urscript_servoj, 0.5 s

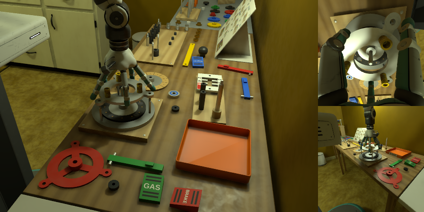R joints -20 28 125 0 26 -102, 457 147 117, 1 0 -100, -53 85 0, 153, tips 0 -84 147, 100 -33 140, 49 68 147, -50 69 147, -100 -33 140. Torso joints 754. Camera 787 -616 613, -21 80 -56, 96 27 2
servoj([-0.3547, 0.4957, 2.1774, -0.0039, 0.4608, -1.7740])
rq_move(9)
set_thumb([0.000, -0.084, 0.147])
set_index([0.100, -0.033, 0.140])
set_middle([0.049, 0.068, 0.147])
set_ring([-0.050, 0.069, 0.147])
set_little([-0.100, -0.033, 0.140])
set_torso([0.754])

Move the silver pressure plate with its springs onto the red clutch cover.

servoj([-0.2178, 0.2840, 2.2620, -0.0014, 0.5975, -1.9047])
rq_move(33)
set_thumb([0.000, -0.065, 0.150])
set_index([0.100, -0.032, 0.141])
set_middle([0.039, 0.054, 0.151])
set_ring([-0.039, 0.055, 0.150])
